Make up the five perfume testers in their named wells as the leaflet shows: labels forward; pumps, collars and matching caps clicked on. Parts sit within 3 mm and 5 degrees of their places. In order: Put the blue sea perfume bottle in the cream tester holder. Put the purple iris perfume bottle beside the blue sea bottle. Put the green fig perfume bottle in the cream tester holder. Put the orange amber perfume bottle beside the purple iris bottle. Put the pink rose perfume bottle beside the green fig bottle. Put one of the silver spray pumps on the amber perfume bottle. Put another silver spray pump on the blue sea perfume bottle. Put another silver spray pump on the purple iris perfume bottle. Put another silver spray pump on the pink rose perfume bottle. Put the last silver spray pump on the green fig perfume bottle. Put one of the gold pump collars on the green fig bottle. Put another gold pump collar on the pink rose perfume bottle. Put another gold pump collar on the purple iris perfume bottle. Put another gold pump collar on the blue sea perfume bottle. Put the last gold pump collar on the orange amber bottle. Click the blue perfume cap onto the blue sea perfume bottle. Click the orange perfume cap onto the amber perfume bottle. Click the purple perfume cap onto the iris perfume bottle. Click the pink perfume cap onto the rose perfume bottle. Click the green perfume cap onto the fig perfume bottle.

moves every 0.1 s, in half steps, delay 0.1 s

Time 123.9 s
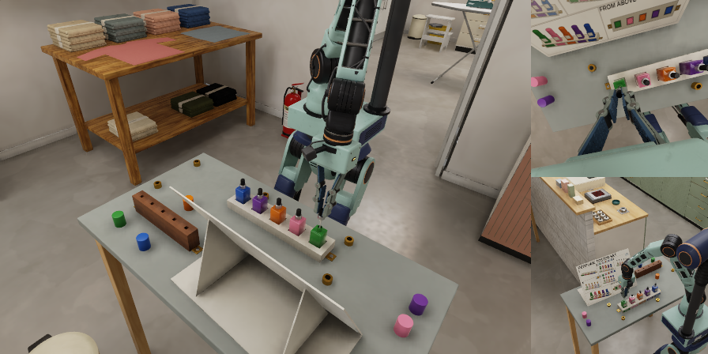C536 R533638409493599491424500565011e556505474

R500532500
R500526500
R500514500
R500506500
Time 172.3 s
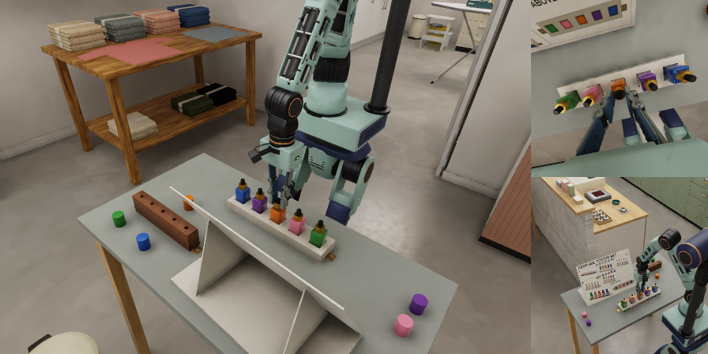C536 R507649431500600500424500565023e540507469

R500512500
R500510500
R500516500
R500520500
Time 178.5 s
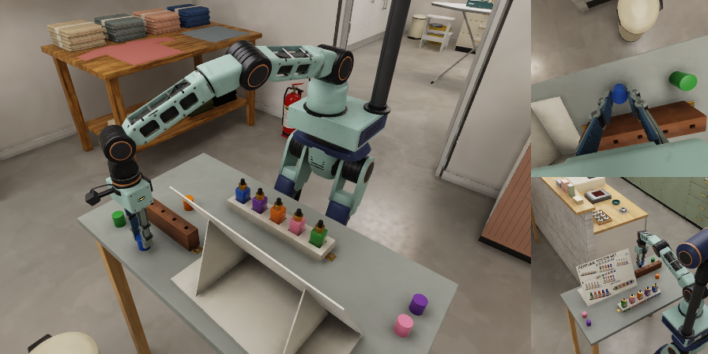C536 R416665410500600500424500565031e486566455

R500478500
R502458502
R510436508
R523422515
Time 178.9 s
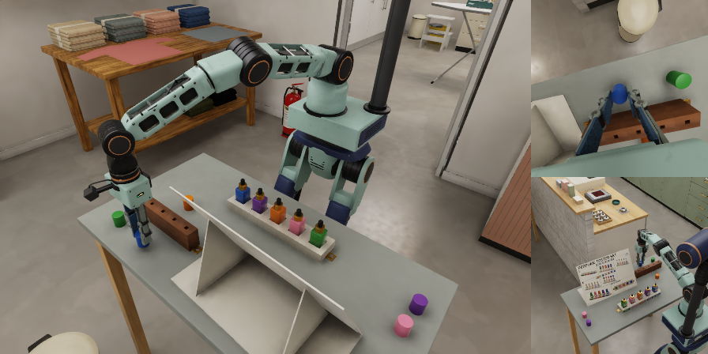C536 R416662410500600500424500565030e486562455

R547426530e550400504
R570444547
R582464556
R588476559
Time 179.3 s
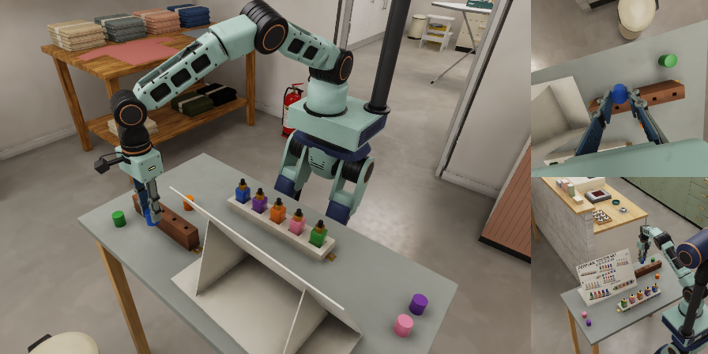C536 R426646416500600499424500565030e496541457

R590484560
R589484562
R587484561
R588484559
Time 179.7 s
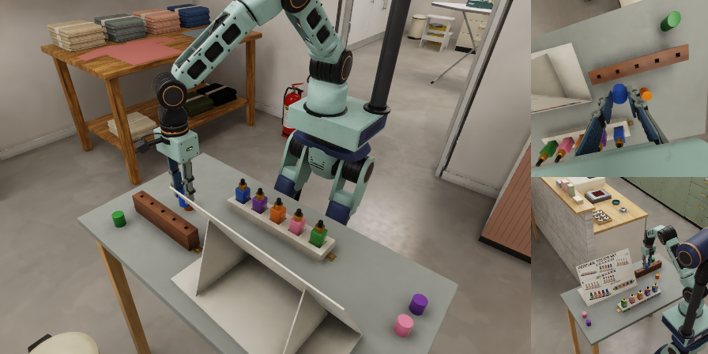C536 R445641429499600499424500565030e510521464

R590484560
R587484561
R585486561
R584488559
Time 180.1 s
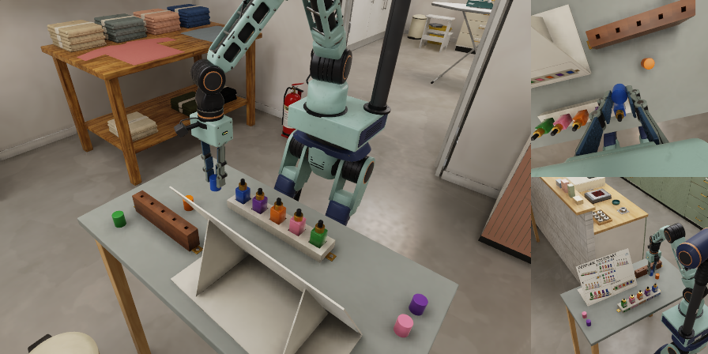C536 R462638441499600499424500565030e522508474

R568502547
R546516532e522490513
R521524515
R507522504
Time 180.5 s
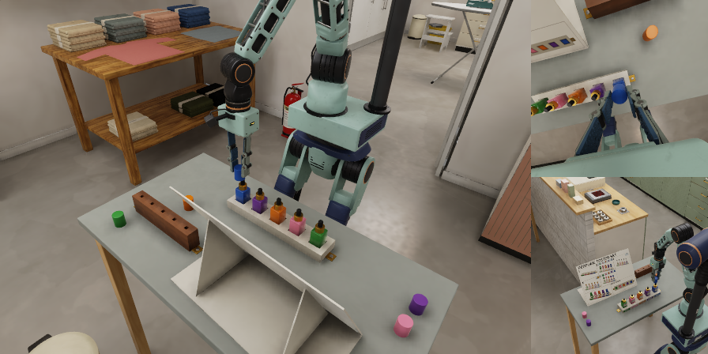C536 R479637452500600499424500565030e530502483

R500516500
R498510500
hold
hold
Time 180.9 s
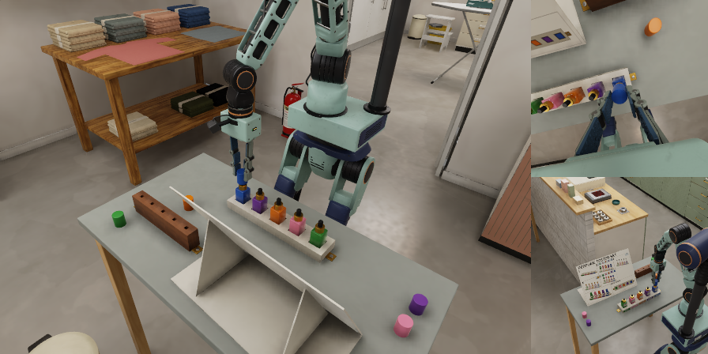C536 R480641453500600500424500565030e529503480

hold
R500502500
R502508500
R502510500
R500510500
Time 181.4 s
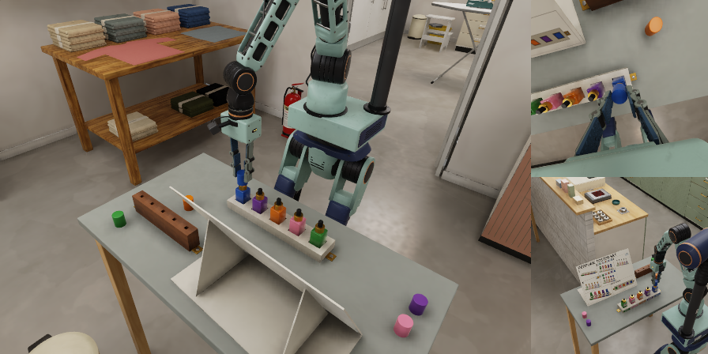C536 R481642453500600500424500565030e528504480

R500512500
R500512500
R500510500
R500510500
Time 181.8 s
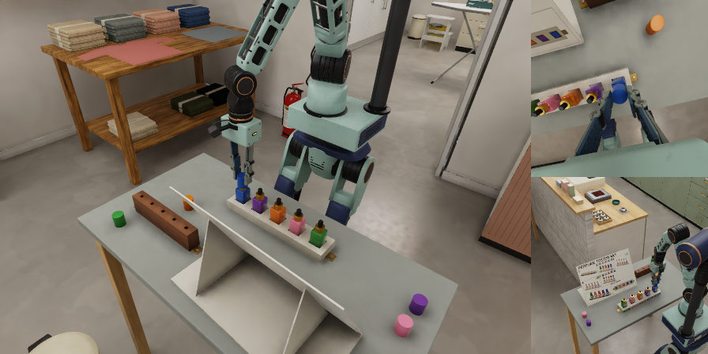C536 R481645453500600500424500565030e527505478

R500512500
R500512500
R500512500
R500512500
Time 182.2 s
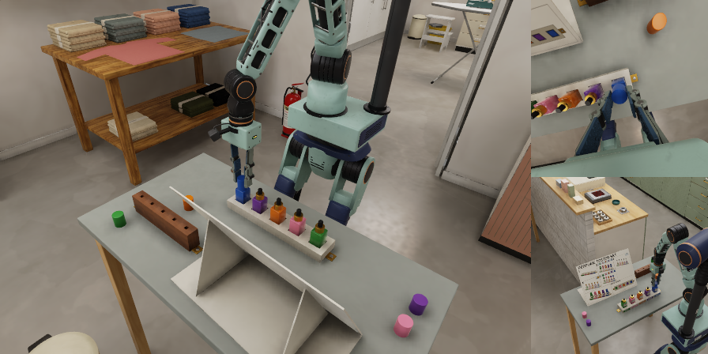C536 R481647453500600500424500565030e526506477

R500516500
R500520500
R500524500
R498502500
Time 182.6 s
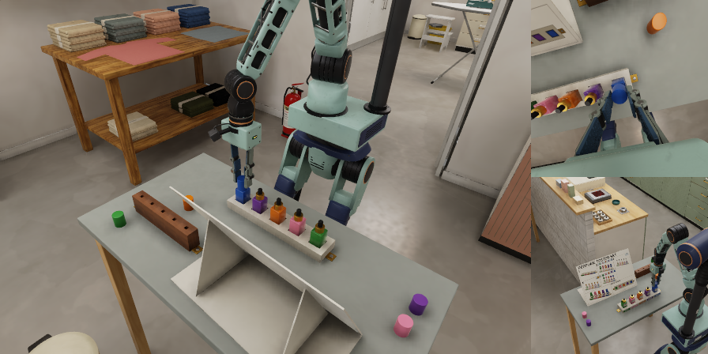C536 R481648453500600500424500565031e525506477

R500500500
hold
hold
R500500500
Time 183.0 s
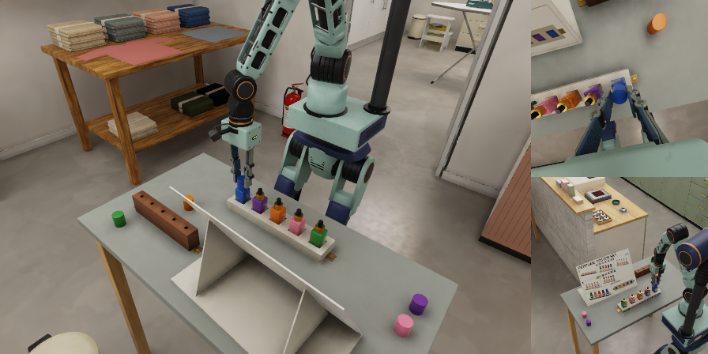C536 R480648453500600500424500565030e526506477

hold
R500500500500500500522
hold
hold
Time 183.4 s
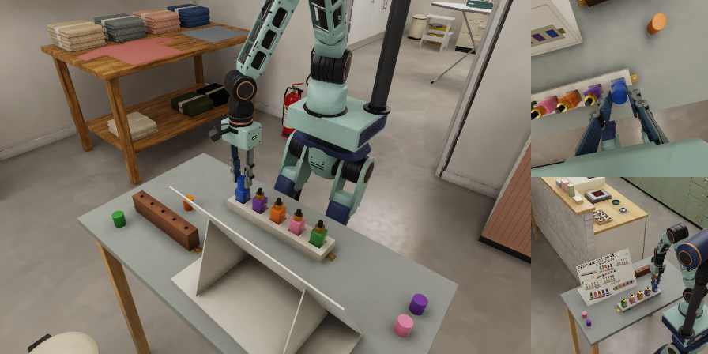C536 R480648453500600500424500565033e526506477

hold
hold
hold
R500494500
R500474500
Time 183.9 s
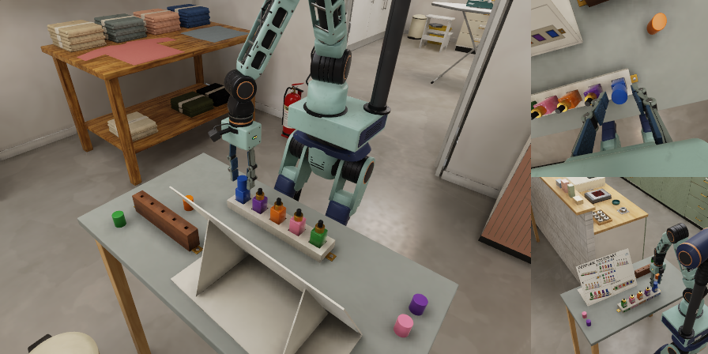C536 R480648453500600500424500565053e526506477

R494454501
R474444499
R448454495
R422488494
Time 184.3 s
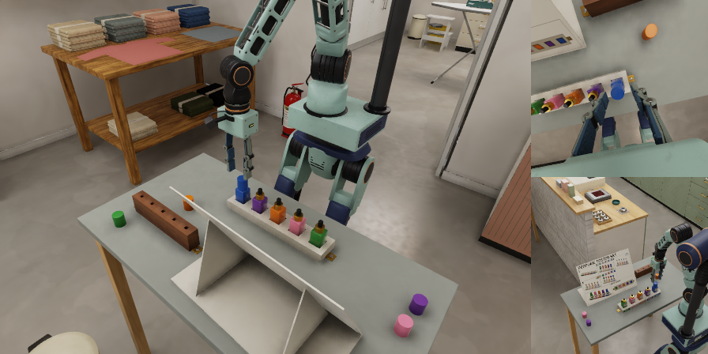C536 R477637453500600500424500565053e529503482

R406518492
R397532493
R397536495
R401540495
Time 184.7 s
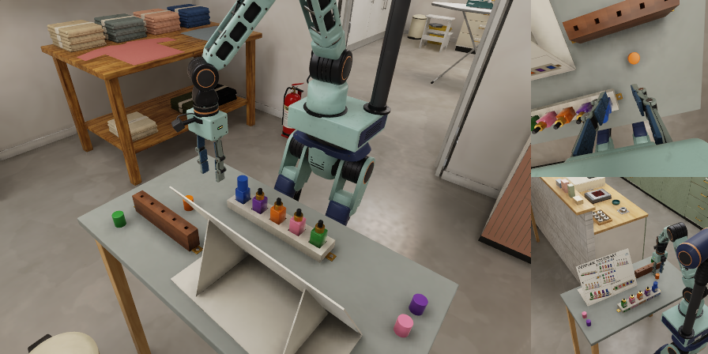C536 R459640452501600500424500565053e518509476

R413544494
R440548495
R468544497
R488534498
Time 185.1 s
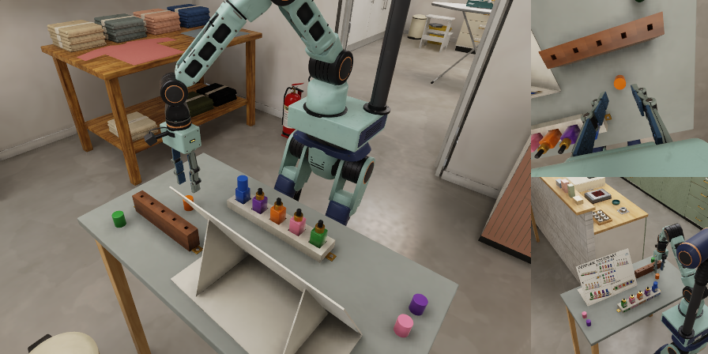C536 R440651451501600501424501565053e503521470

R498524500
R500514500
R500508500
hold
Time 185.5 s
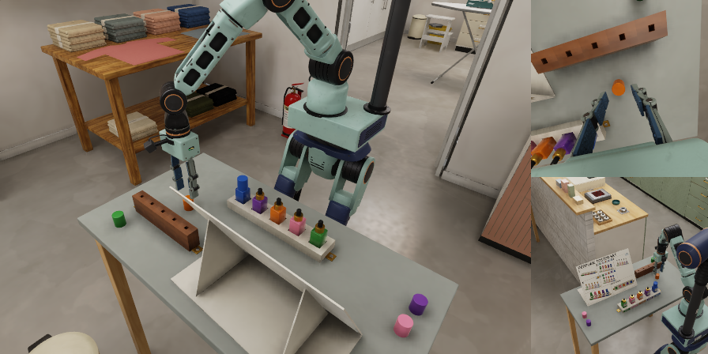C536 R439655451500600500424500565053e500524469

hold
hold
R502514498
R501530496
R500538498
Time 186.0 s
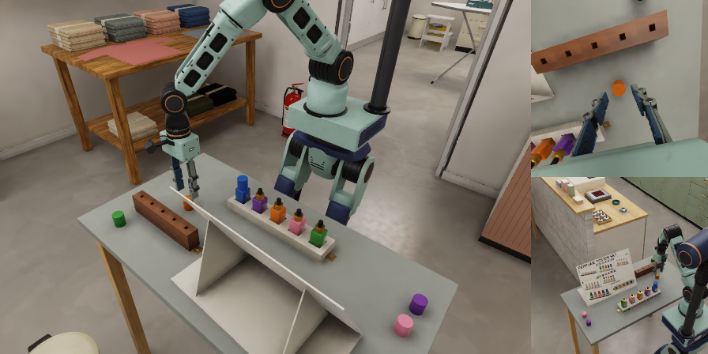C536 R439656451500600500424500565053e499525469

R500536498
R500528500
R498518500
R500508500
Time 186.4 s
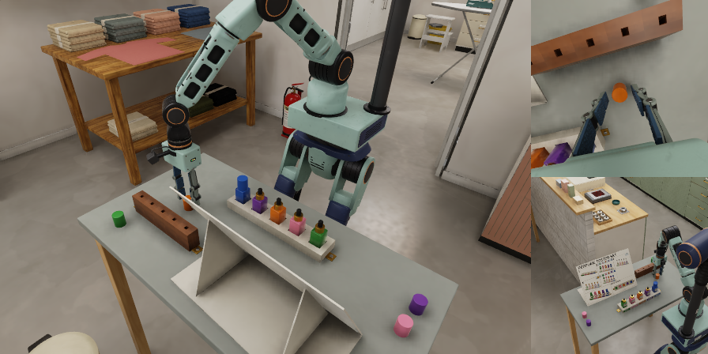C536 R439664450500600500424500565053e496529467

hold
hold
R500500500500500500466
hold
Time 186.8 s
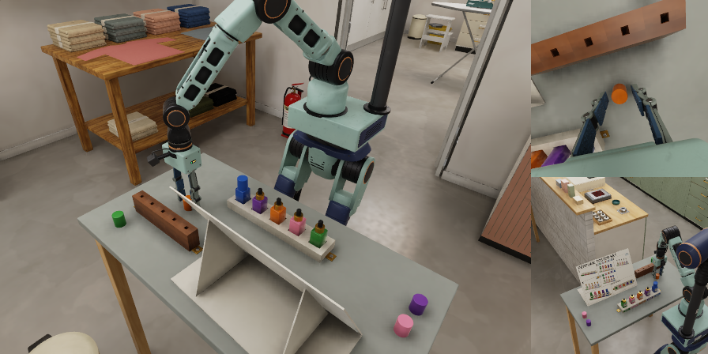C536 R439665450500600500424500565053e496530467

hold
hold
hold
hold
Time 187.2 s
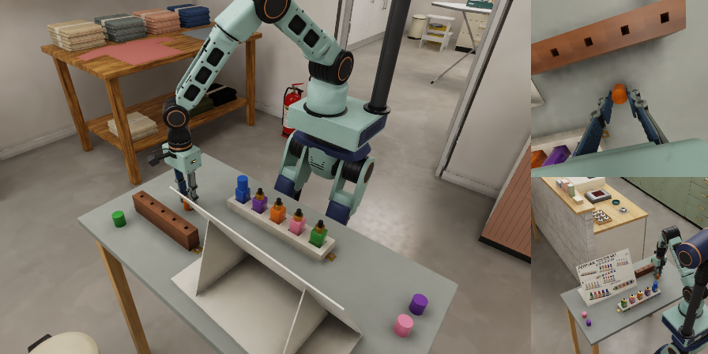C536 R439665451500600500424500565031e496530467

R500490500
R500470500e516484499
R507450497
R520436494
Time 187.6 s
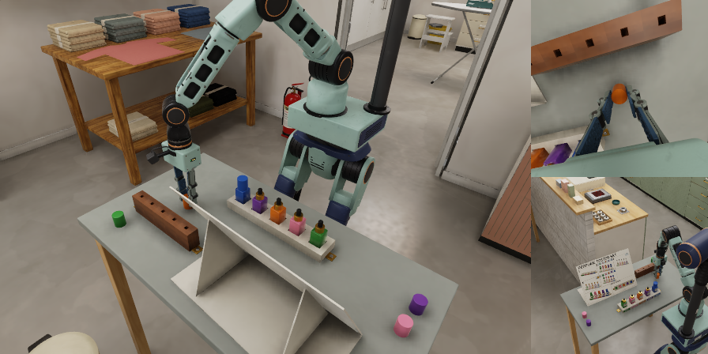C536 R439663450500600500424500565030e497528467

R541434490
R567446484
R585460477
R591470474
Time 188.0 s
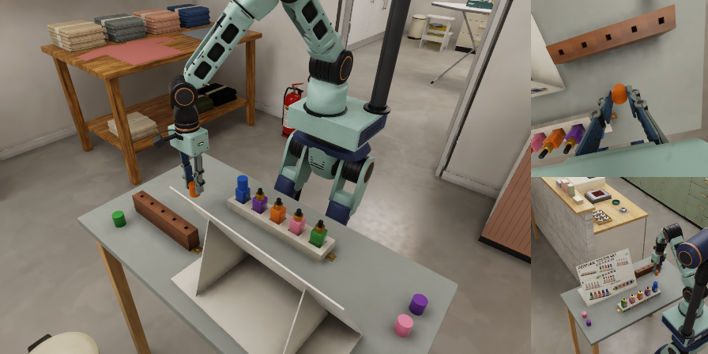C536 R445651449500600500424500565030e508518470

R591474474
R593476475
R593476475
R591476474
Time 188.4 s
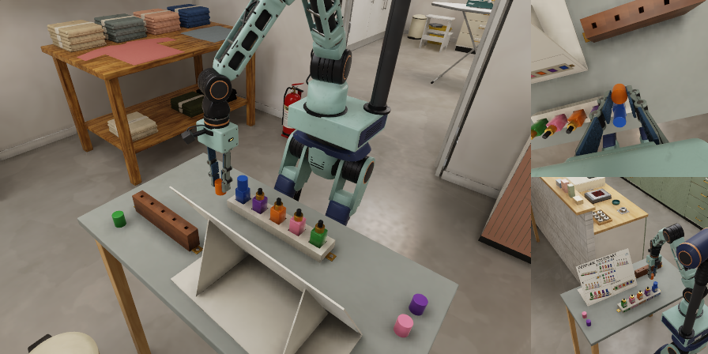C536 R468643442499600500424500565030e522510472

R593474475
R594474473
R593478475
R593484475e550486517
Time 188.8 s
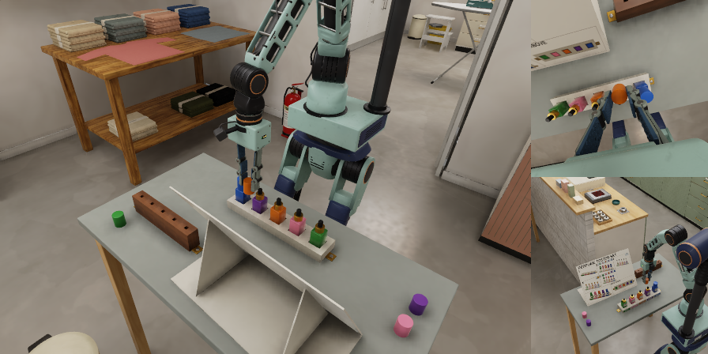C536 R489637436499600500424500565030e535504477

R580498478
R554518485
R526532491
R511530496
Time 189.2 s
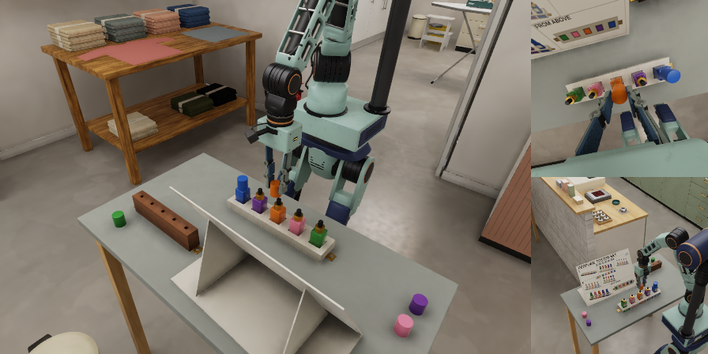C536 R505637431499600500424499565030e543502478

R502520500
R500510502
R498504500
hold
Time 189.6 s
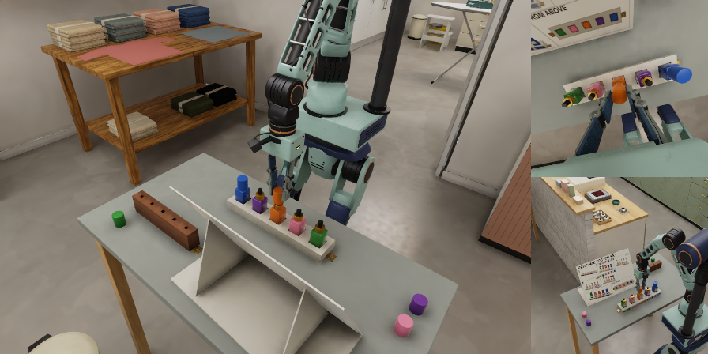C536 R507642431500600500424500565030e542504474

hold
hold
R502502500
R502506500
R502510498
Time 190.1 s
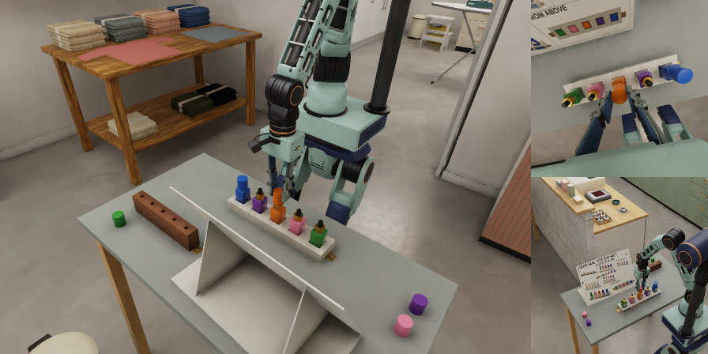C536 R506642431500600500424500565030e542504474

R500512500
R498510500
R500510500
R500510500
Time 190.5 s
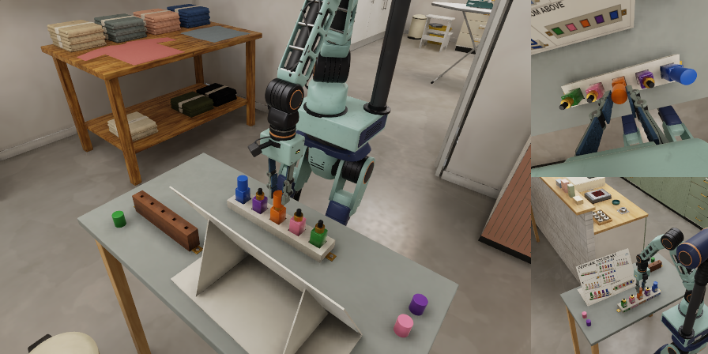C536 R507645431500600500424500565030e541505473

R500510500
R500510500
R500510500
R500510500
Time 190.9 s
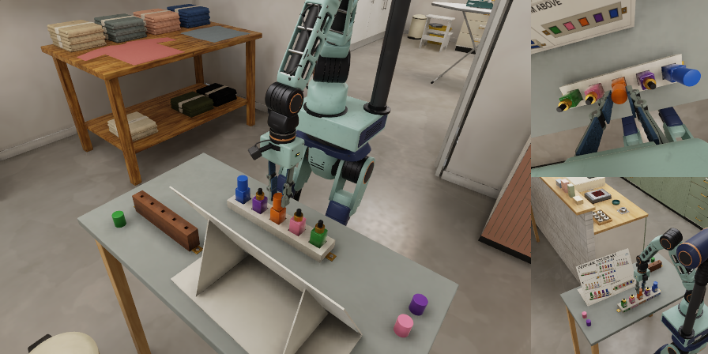C536 R507647431500600500424500565030e541506471

R500510500
R500512500
R500516500
R500518498
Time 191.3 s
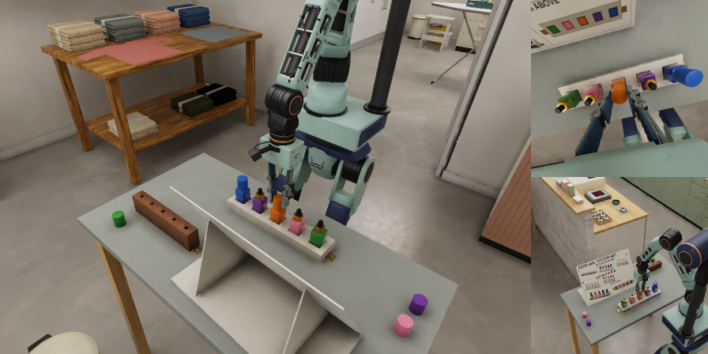C536 R507648431500600500424500565030e540507470

R500522498
R500502498
hold
hold
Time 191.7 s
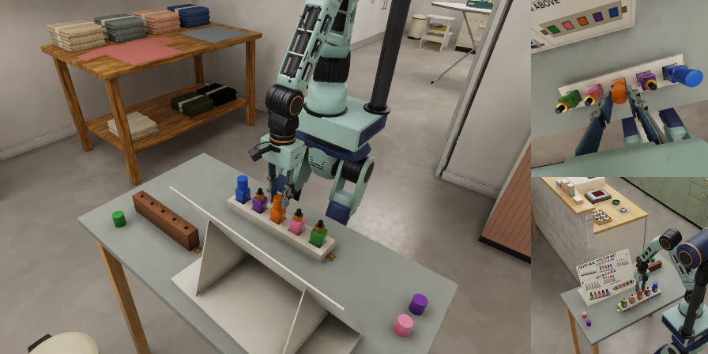C536 R507648431500600500424500565030e541507470

hold
hold
hold
R500500500
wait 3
R500500500500500500522
hold
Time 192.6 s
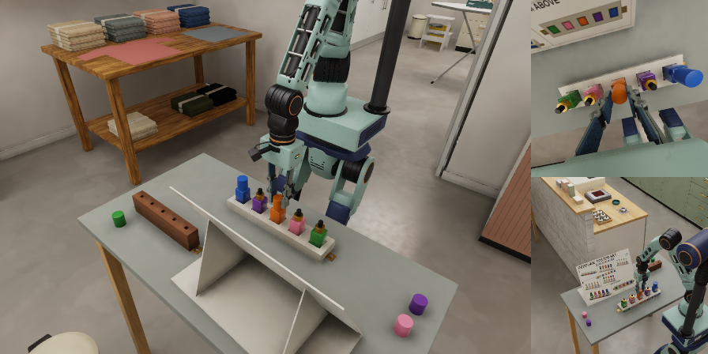C536 R507648431500600500424500565030e540507470

hold
hold
hold
hold
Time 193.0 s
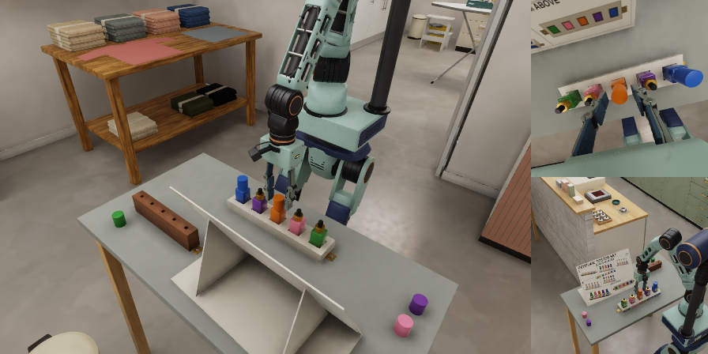C536 R507648431500600500424500565052e540507470

R500498500
R500480500
R502460498
R515444489
R530438476
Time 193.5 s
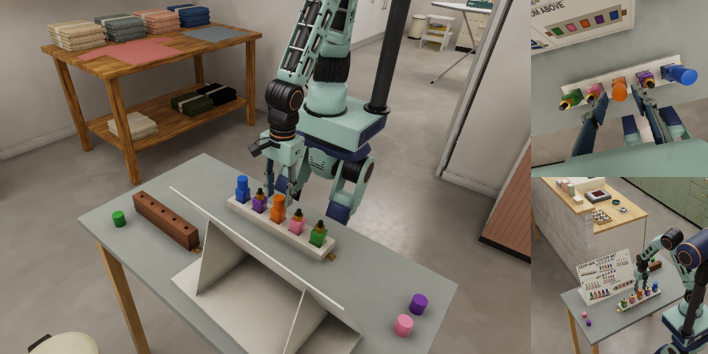C536 R507644431500600500424500565052e542505473

R550460455
R570492439
R580512429
R582516430
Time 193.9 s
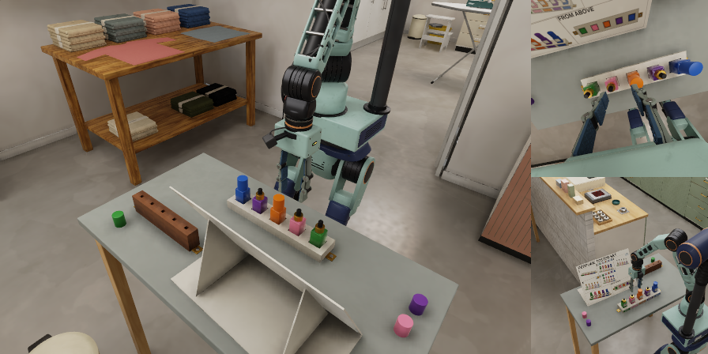C536 R517635421500600500424500565052e548503476

R580518431
R580518431
R580518431
R580516431e543534460
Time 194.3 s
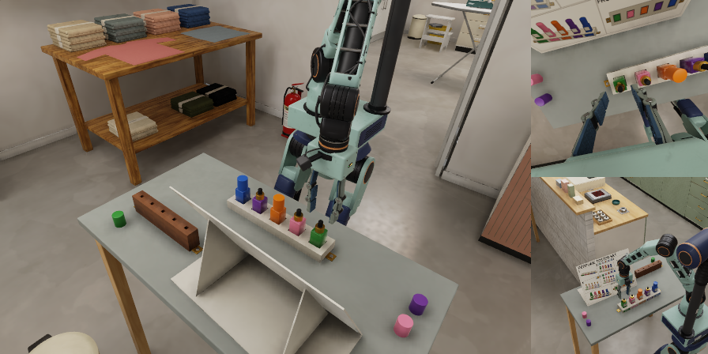C536 R534639406500600500424499565052e555509467

R580516433
R580518431
R580518431
R580518431
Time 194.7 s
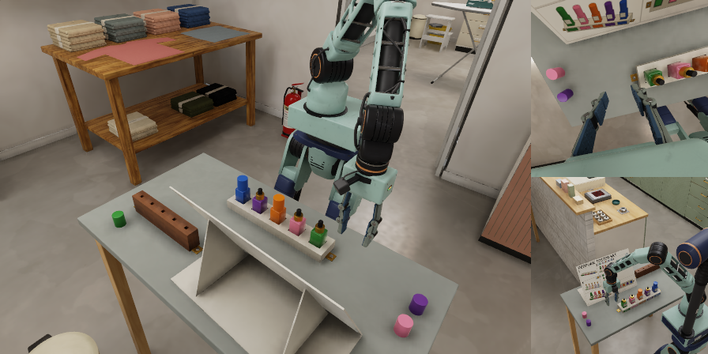C536 R552643390500600501424499565052e564517458

R580516431
R578516433
R578518433
R577522435
